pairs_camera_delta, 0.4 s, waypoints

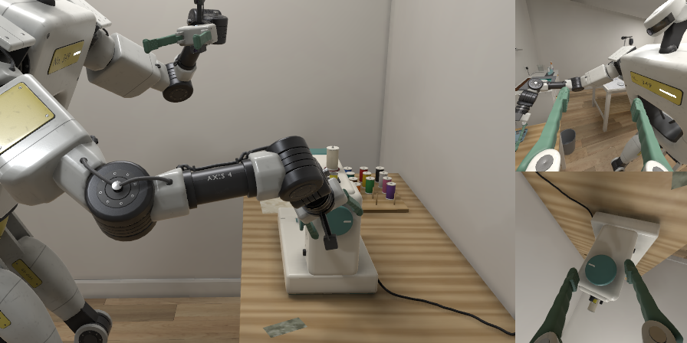R 168 105 1180, 34 34 88, -86 48 14, 93. L -208 -310 1309, -34 37 -86, -93 -1 37, 124. Camera 709, 0 -95 -33

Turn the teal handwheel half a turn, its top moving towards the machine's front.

R: position x=+10 y=+10 z=+25 rotation rx=-0.3 ry=-0.2 rz=-0.6 grip=-1 | L: position x=+0 y=+0 z=+0
